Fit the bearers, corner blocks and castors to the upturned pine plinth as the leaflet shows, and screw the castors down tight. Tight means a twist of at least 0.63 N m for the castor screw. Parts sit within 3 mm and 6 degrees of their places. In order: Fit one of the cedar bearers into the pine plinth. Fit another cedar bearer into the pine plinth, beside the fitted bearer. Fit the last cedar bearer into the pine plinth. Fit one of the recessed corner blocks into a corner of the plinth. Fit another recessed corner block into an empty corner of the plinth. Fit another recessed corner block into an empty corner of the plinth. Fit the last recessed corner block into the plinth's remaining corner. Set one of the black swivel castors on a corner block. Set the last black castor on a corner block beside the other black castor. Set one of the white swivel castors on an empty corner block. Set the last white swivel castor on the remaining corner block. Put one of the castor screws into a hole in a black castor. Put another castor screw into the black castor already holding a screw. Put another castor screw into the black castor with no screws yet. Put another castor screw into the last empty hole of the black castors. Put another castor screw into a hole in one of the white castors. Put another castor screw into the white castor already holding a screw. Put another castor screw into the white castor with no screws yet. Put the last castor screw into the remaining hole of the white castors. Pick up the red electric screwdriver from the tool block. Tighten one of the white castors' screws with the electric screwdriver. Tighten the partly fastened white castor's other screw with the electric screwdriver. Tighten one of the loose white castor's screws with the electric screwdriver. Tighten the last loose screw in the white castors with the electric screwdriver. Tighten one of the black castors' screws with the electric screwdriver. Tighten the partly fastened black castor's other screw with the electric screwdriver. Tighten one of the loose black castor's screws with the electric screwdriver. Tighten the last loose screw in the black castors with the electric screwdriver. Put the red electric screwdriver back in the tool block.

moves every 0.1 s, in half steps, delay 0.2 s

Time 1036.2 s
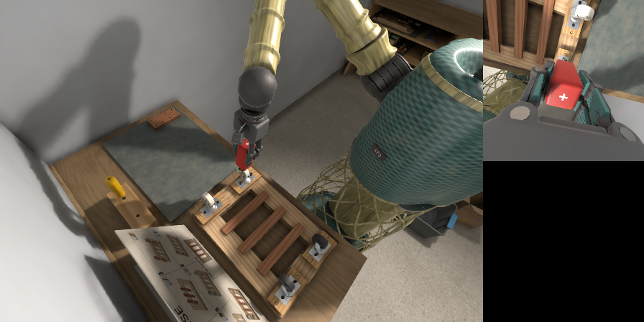C554 R516641357499600500431500572042e539540468

R500512498
R500512498
R502514500
hold
hold
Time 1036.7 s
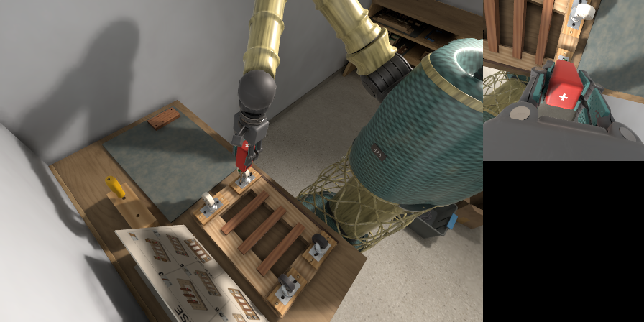C554 R516642357499600500430499572042e539540467

hold
R500514500
R500512500
hold
hold
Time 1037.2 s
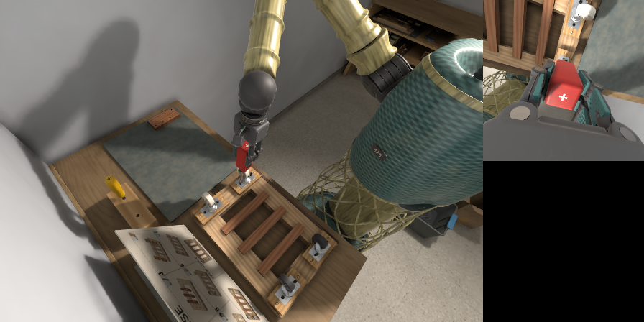C554 R516643357499600500430499571042e538540467

hold
hold
hold
R500512502
R500514502
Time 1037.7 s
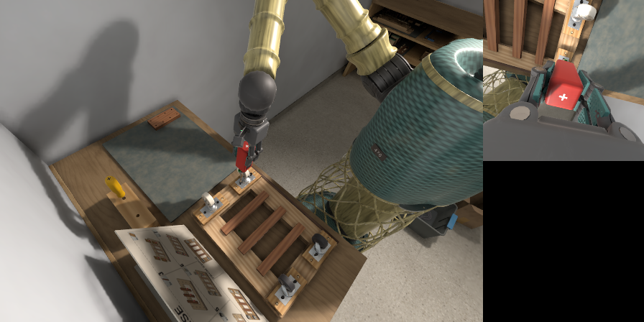C554 R516643357499600500429499571042e538540466

hold
hold
hold
hold
hold
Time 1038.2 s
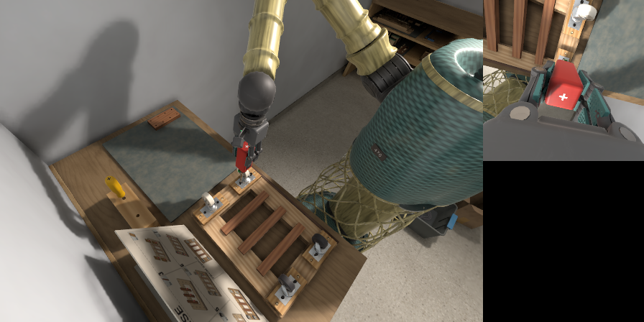C554 R515643357499600500429500570042e538540466

hold
hold
hold
R502510502
hold
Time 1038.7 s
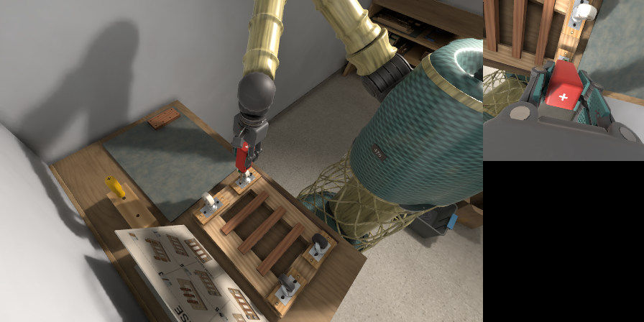C554 R515644357499600500429500571042e538541467

R502512502
R500514500
hold
hold
R502514502
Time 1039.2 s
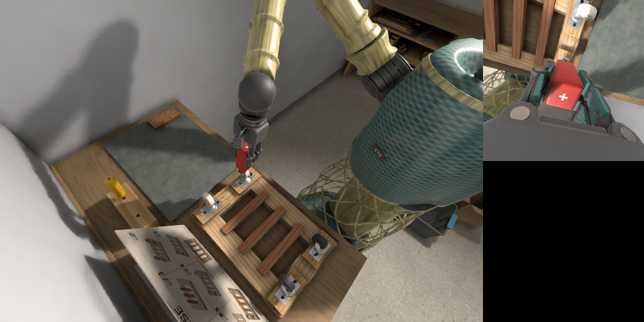C554 R516644357499600500429500570042e538540466

hold
hold
hold
R500514502
hold
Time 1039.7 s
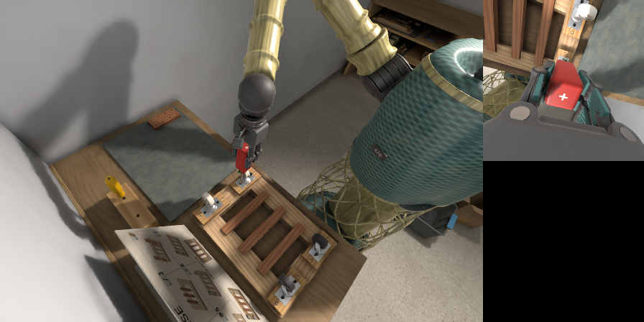C554 R516644357499600500429499570042e538541466

hold
R502514502
hold
hold
R502514502
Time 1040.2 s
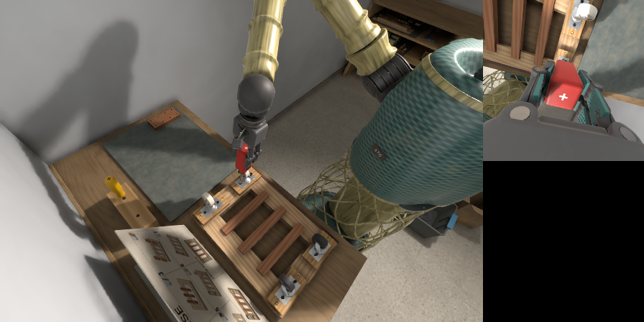C554 R515645357499600500429500570042e538541466

hold
R502514502
hold
hold
R502514502
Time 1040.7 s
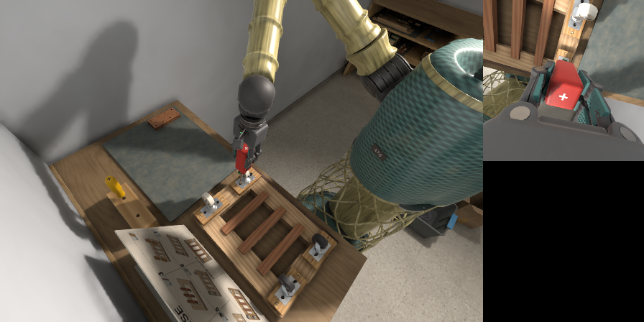C554 R515645357499600500429500570042e538541466

hold
R502514502
hold
hold
R500516502
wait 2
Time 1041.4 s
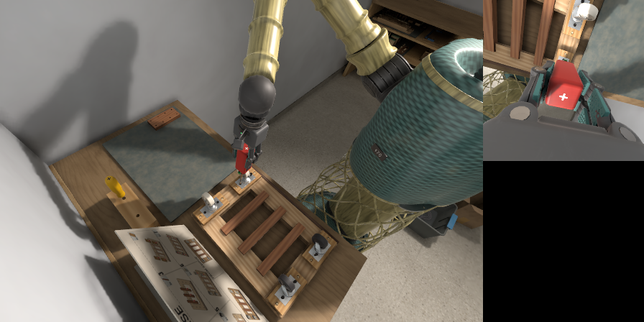C554 R516646357499600500428499570043e538541466

hold
R500506502
R500498502500506498500
R500494500500498498500
R500494500500490500500
R502490500500492500500
R502486500
hold
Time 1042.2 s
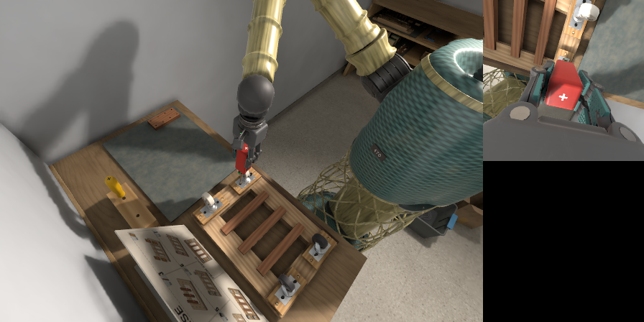C554 R515645357499600499426500567043e538541467

hold
hold
hold
R502484500
R502468500e507496509
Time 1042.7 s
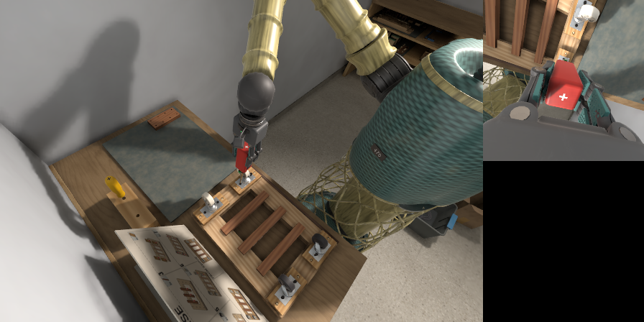C554 R515644357500600499425500567043e538541467

R504440502e516488518
R509418507e527478523
R518408516500504500500e538472532
R529418525500506500500e541476540
R534444532500508500500
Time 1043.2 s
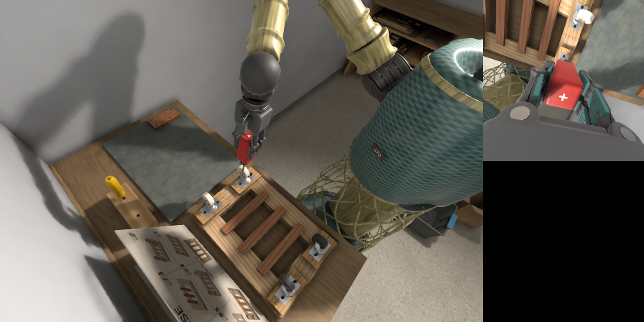C554 R517628359499600499426500567042e544536472

R536478534500508500500
R529528529500506500500
R523568522500506500500e490520515
R511578511
R504566504
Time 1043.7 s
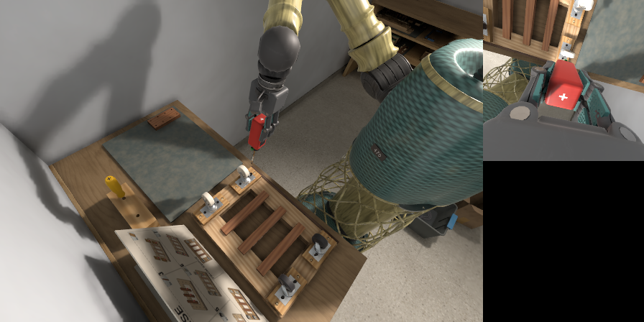C554 R525628367499600499430500572042e549536481

R502540500
R502520500
R502510498
R502508500
R500504500
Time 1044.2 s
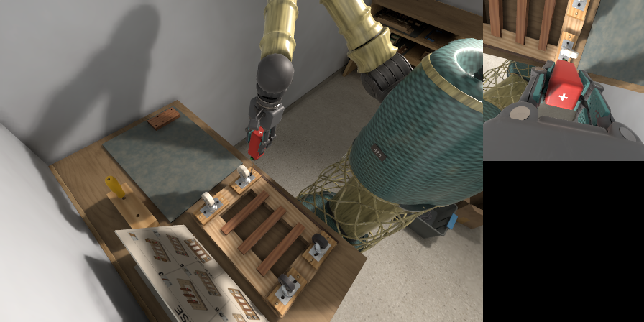C554 R526639367499600499431500572042e546538479

hold
hold
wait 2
R504504500
R504508500
R504504500e496508502
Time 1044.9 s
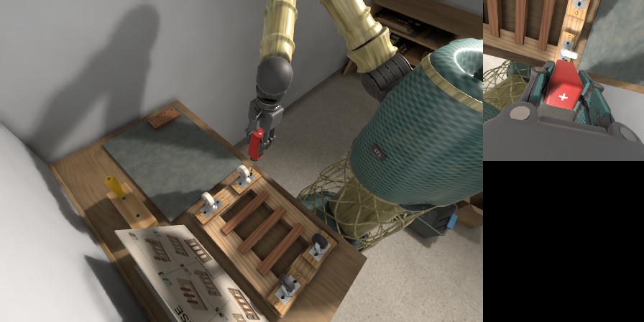C554 R526640367499600499431500572042e545538479

hold
hold
hold
hold
R500502500
R500506500
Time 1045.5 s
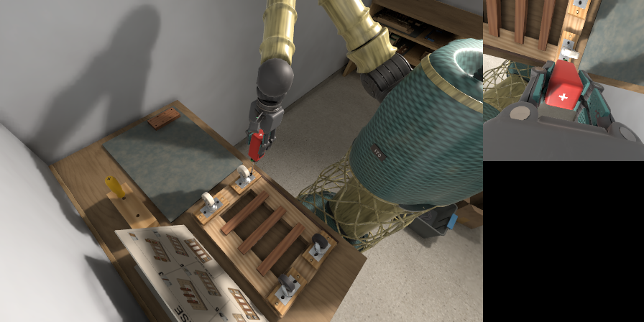C554 R526641368499600499431500572042e545539479

R500510500
R502512498
R502514498
hold
hold
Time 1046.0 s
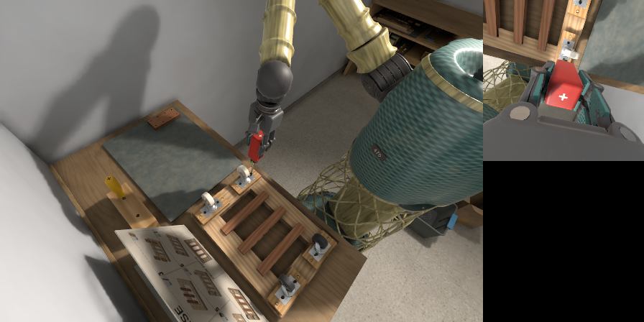C554 R526642367498600499431500572042e544539478

hold
hold
hold
hold
hold
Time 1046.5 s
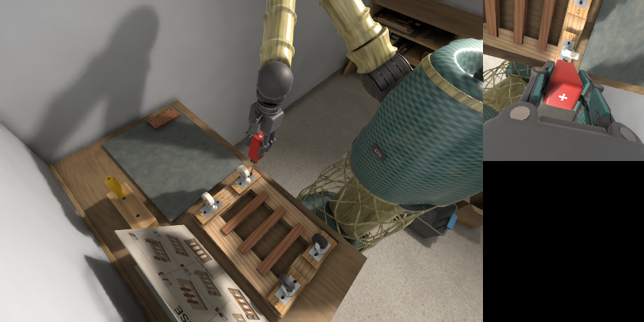C554 R526643367499600499430500572042e544540478

hold
R500514502
hold
hold
hold
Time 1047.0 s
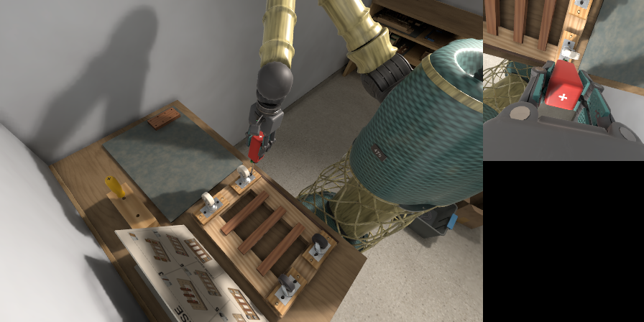C554 R526643367499600499429500571042e544540478

hold
hold
R500510502
hold
hold
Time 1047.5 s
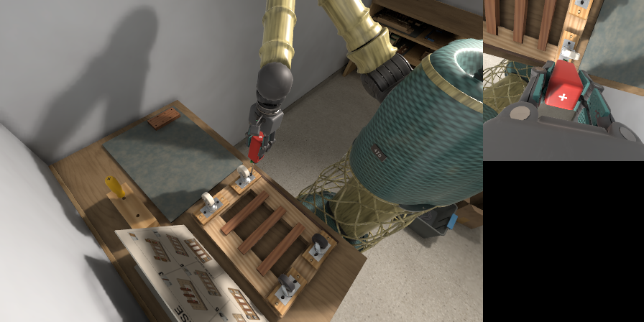C554 R526643367499600499429500571042e544540478

hold
R500510502
R500512502
hold
R500512502
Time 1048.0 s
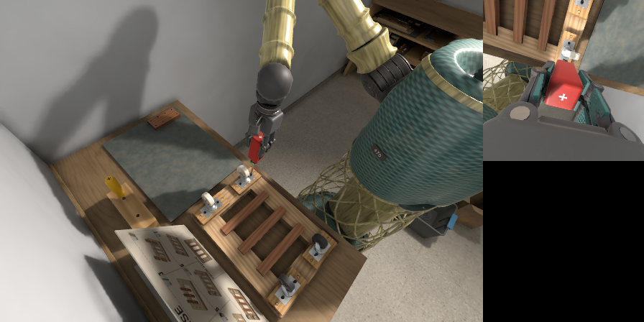C554 R526644367499600499429500571042e544540478

R500512502
R500514502
hold
hold
hold
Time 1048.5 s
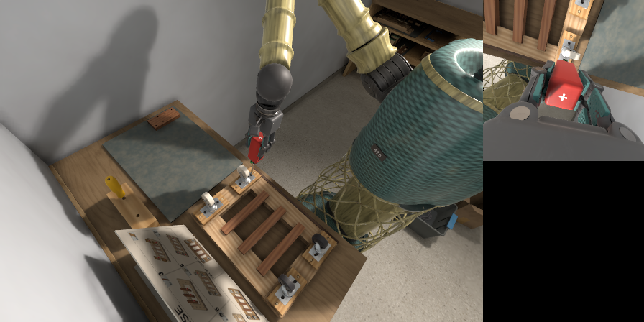C554 R526644367499600499429500571042e544540478

R500512502
R500512502
R500514502
hold
hold
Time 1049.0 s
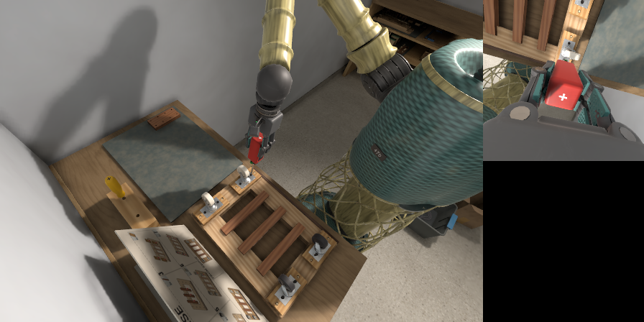C554 R526645367499600499429500571042e543540477

R502512502
R502514502
hold
hold
hold
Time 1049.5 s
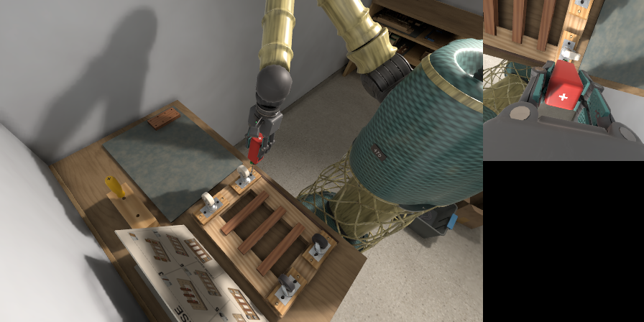C554 R526645367499600499429500571042e543540477

R500512502
R502514502
hold
hold
R500514502
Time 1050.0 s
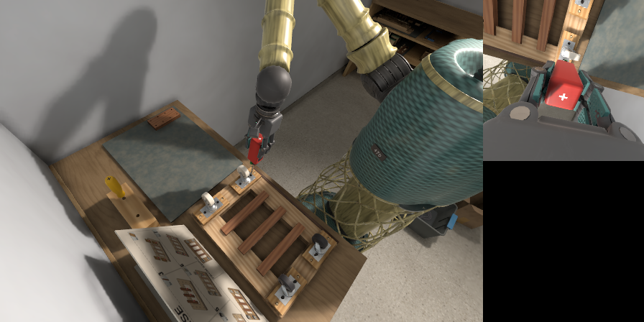C554 R526646367498600499429500571042e543540477

hold
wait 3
R500514502
hold
R500516500
hold
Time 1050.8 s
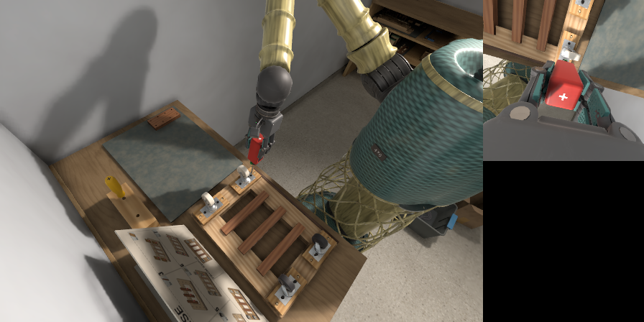C554 R526646367498600499429500570042e543540477

hold
R500506502
R500500502500506498500
R500496500500498498500
R500496500500490498500
R500492500
R502488500500496500500
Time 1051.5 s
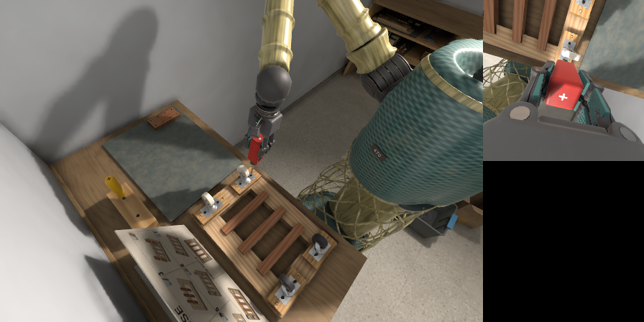C554 R526646367499600498426501568042e543541478

hold
hold
hold
R500486500
R504474498
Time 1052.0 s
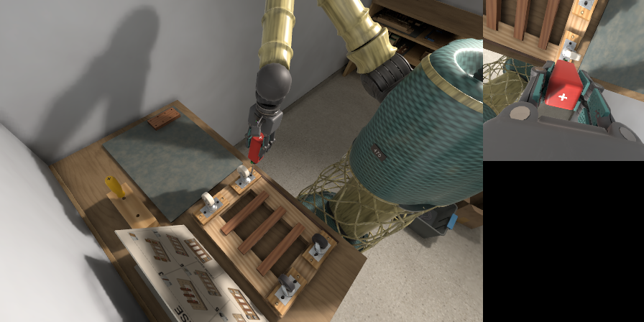C554 R526644367500600498425501566042e544540478

R511464489e508490499
R520462478e507484487
R530474466e503478471
R543486455500502500500e499474456
R556494441e495472440
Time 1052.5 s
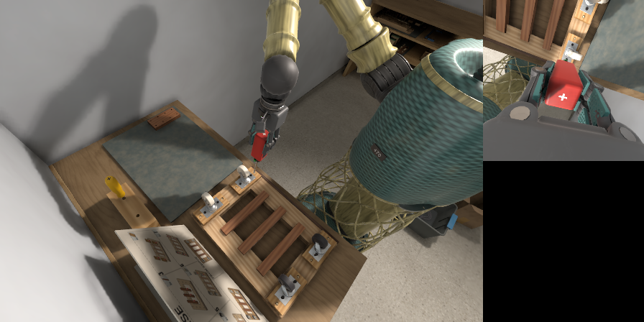C554 R530637363499600498425501566042e545536476

R565498432500502500500e496468426
R573498421500504500500e498466412
R581498412e501462399
R586496408498502498500e506462393
R588496407498504498500e510466390
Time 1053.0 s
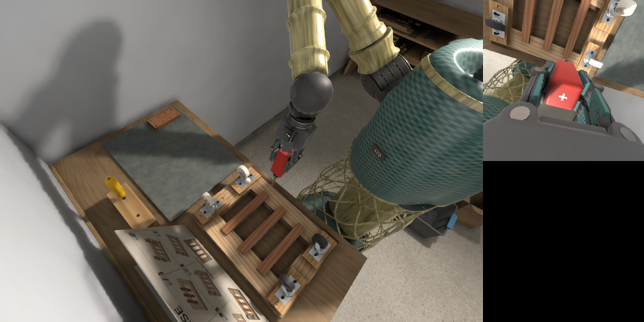C554 R550636342499600499427500568042e545527454

R588496409e514470390
R585498412498504498500e518474391
R577498417e521478399
R572498423498502500500e524484409
R563496434498502500500e523488421
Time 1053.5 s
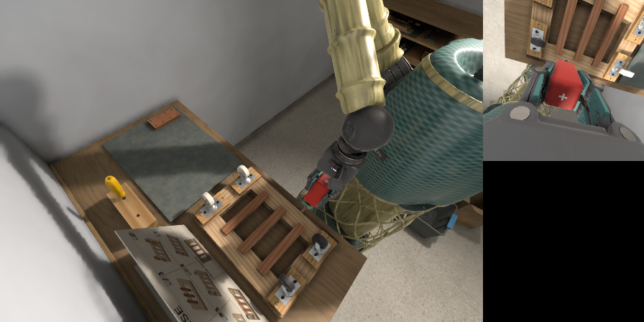C554 R570636321499600499429500571042e549519424

R554496443e523490433
R543498453500502498500e518494444
R534502462500502498500e513498454
R525504471e508500465
R518506482e507500475
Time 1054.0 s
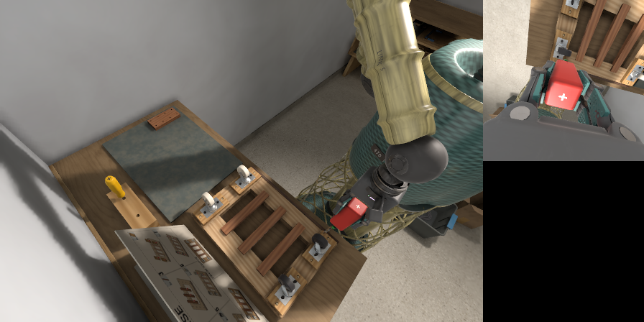C554 R584636307499600499431501572042e555516406

R511510491e502502484
R504512498e499502490
R500510500e499502494
R500508500e500502496
R500504500e500502498
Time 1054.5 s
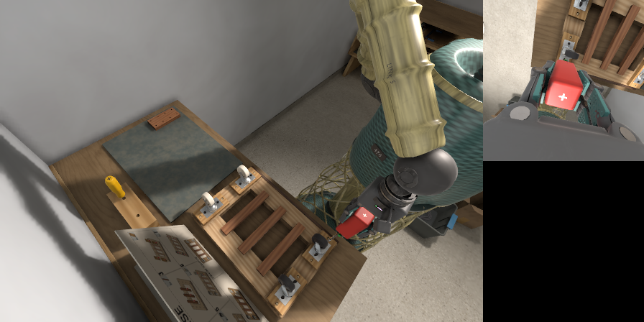C554 R586639304500600498431501572042e556517402

hold
R500498500
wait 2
R502502502
R503504506
hold
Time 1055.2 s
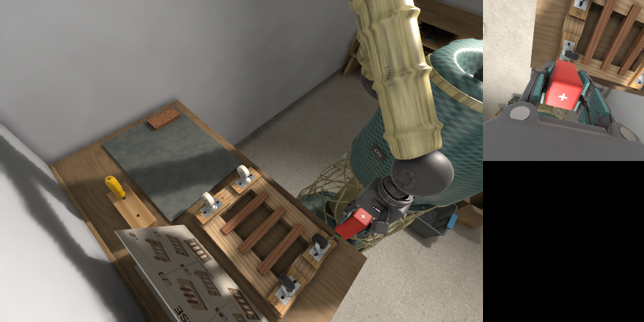C554 R586641304500600498430501572042e556517401

hold
R502498500
hold
hold
R500498500
hold
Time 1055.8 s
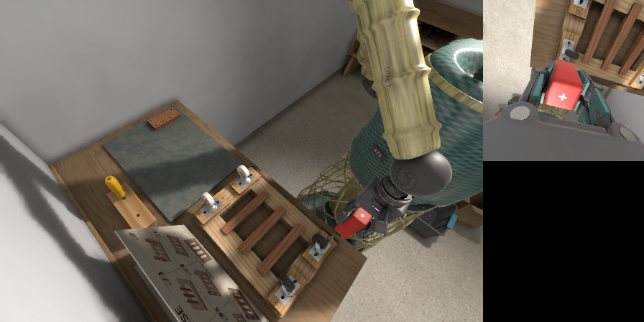C554 R587641305500600498430501572042e556517401

R500504500
R500510500
R500512500
R500512500
R500514500
R500514500500502500500
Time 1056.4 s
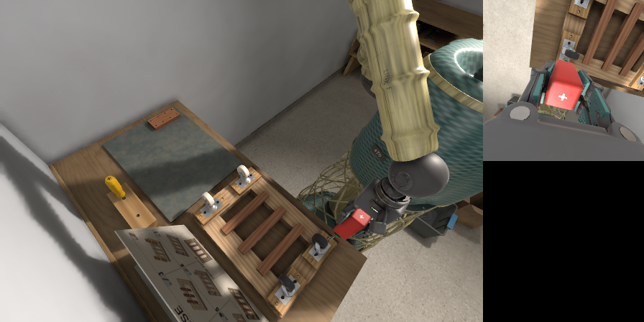C554 R587643305500600498430501571042e556517400

R500512500
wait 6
R500514500
hold
hold
hold
R498512500500500500500
R498512500500494500500
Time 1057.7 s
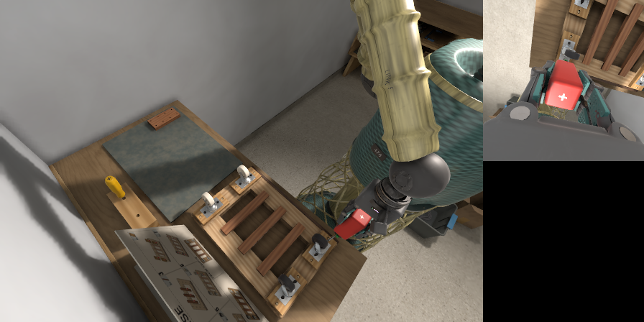C554 R587643305499600498430501571042e556517400

R500512500500492500500
R500512500500494500500
R500512500500502500500
R500512500500512500500
R500512500500514500500
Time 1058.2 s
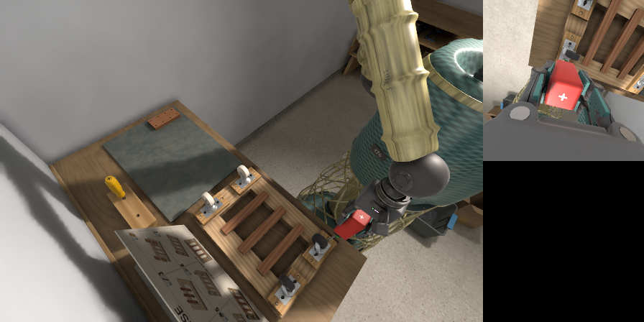C554 R587643305499600498426501568042e555518400

hold
R500514502
R500512502
R500512502
hold
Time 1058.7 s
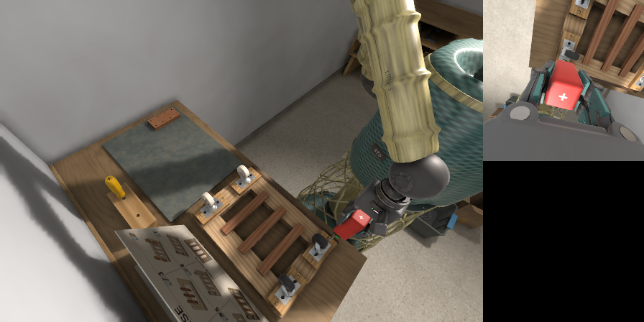C554 R587643304499600498429501570042e556517399

R500512502
hold
hold
hold
hold
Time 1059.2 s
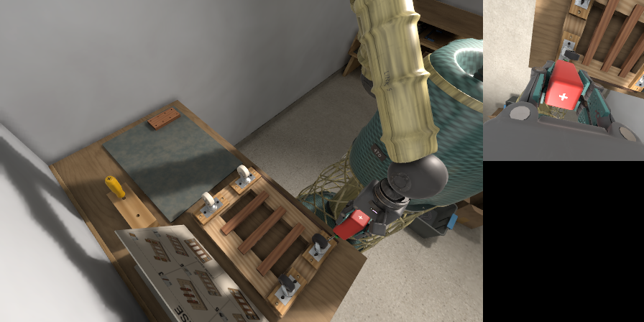C554 R586643304499600498429501570042e556517399

hold
R502510500
hold
R502512500
hold
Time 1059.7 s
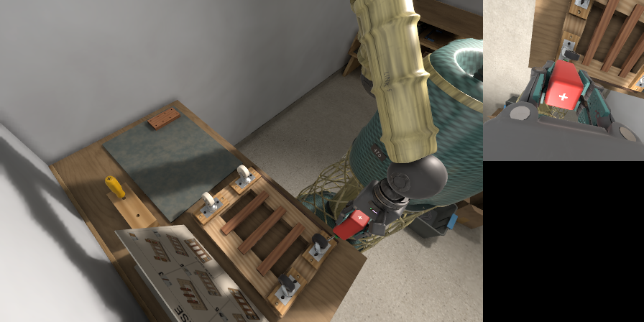C554 R586644304499600498429501571042e556517399

R502512502
R502512502
R502512502
hold
R502512500
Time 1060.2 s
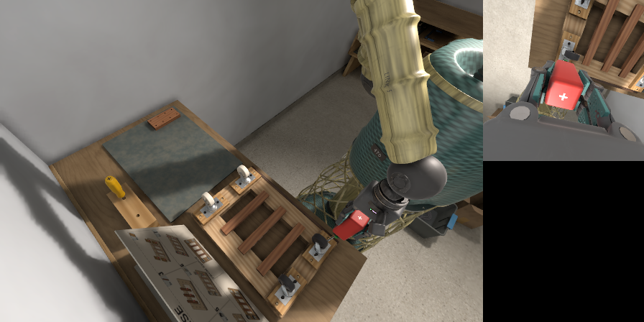C554 R586644304499600498429501570042e556517399

R502512500
R502512502
R502512502
hold
R502512500
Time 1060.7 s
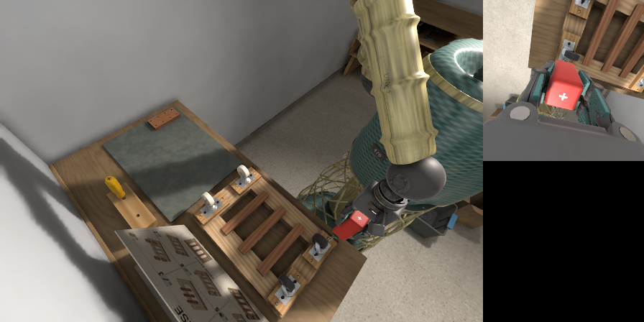C554 R586645304499600498429501570042e556517399

R502512500
hold
R502512502
R502512502
hold
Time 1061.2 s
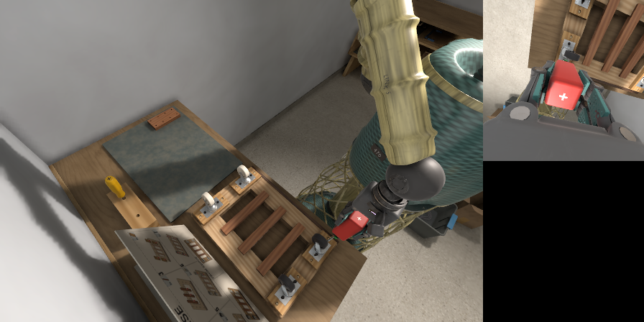C554 R586645304499600498429501570042e556517398

R502512500
R502512500
hold
R502512502
hold
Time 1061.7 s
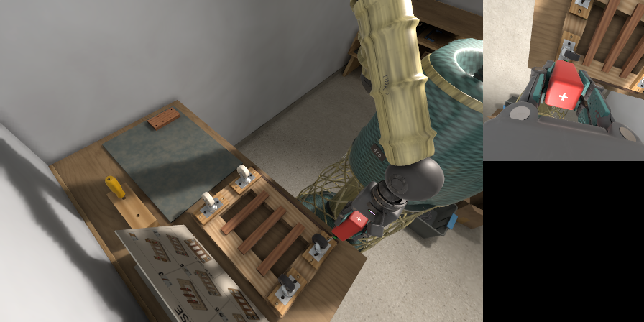C554 R586646304499600498429501570043e556517398

R502512500
hold
R500514500
hold
R500512500
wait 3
R500514500
hold
hold
R500506500
R500498500
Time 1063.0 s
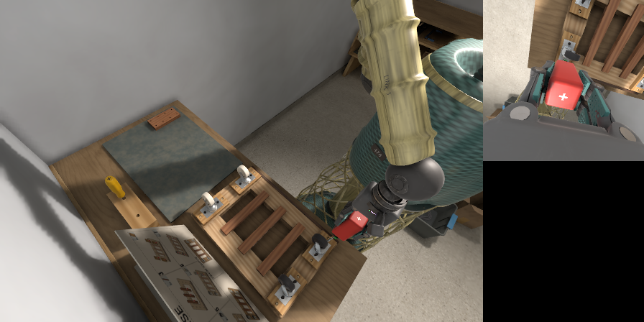C554 R587646305499600498429500570043e557517398

R500496500500498498500
R500494500500490500500
R500492500500492500500
R502488500
hold
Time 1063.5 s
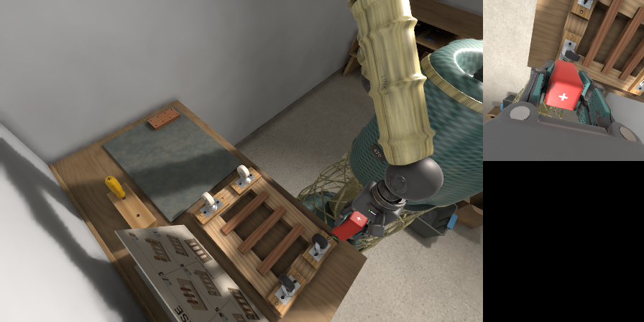C554 R586645305499600498426501567043e556518399

hold
hold
hold
R500488500
R500472500e498498516
R498448498e499494528
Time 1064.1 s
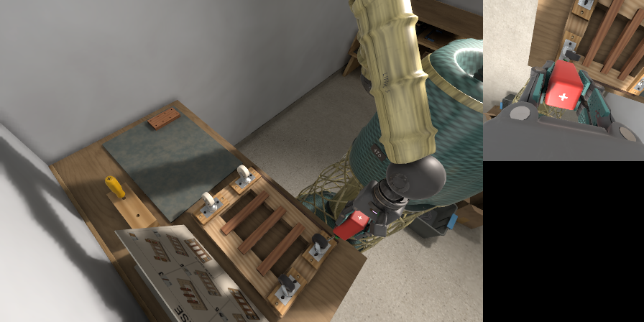C554 R587644305500600498426501567043e556517400

R495430494e504488534
R486424485500502500500e505488528
R475432475500506500500e504494516
R466460468500508500500e500502498
R466492468500506500500e496508482
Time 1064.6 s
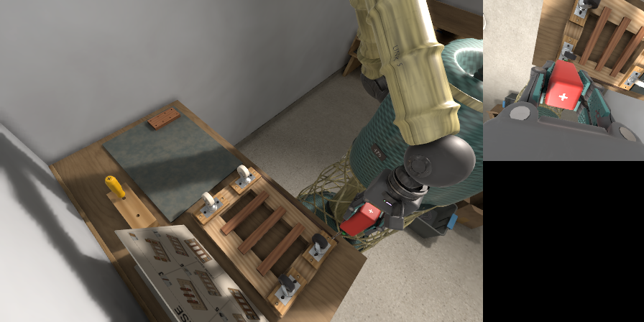C554 R583627302499600498427501568043e556515407

R471530471500506502500e490514469
R475554475498506502500
R484554484
R493542495
R500528502
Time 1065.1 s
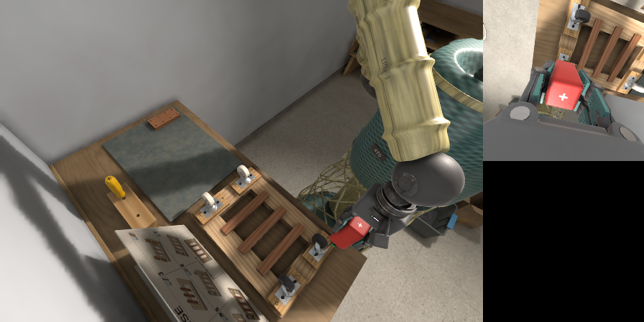C554 R576634294499600498430501572043e554519399

R502518502
R502512500
R500508500
R500504500
hold
